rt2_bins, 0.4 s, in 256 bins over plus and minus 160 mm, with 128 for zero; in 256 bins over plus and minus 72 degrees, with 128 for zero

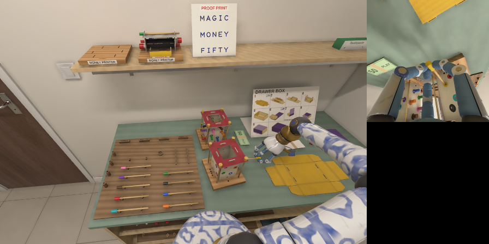R 481 -248 882, 7 37 -93, -60 76 25, 6, tips 0 -9 146, 17 9 146, -5 2 146. Base. Head -2 43. Camera 23 148 1563, 73 -2 -68, -3 -100 0

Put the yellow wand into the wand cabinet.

0 128 130 128 128 128 128 255 128 131 126 124 126 126 132 126 125 128 128 128 128 128
